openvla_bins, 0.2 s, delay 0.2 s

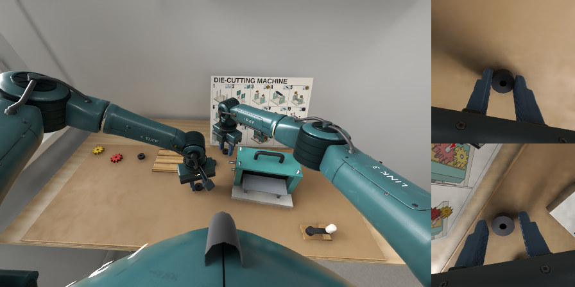R 45 28 695, -1 71 70, 70 51 -50, 40. L -61 152 574, -1 70 71, -96 19 -20, 28. Base. Camera 539, 0 -71 -71

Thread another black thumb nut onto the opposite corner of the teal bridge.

128 128 128 128 129 129 0 128 128 128 128 128 128 1 128 128 128
